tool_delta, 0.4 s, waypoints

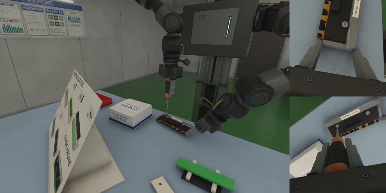R 114 229 658, 0 100 0, 53 0 -85, 29. L 212 374 549, -42 79 45, 73 0 68, 58. Base. Camera 392, 0 36 93, 100 0 0

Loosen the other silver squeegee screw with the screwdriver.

R499501498500500601471 L500500500500500500490 B500500500
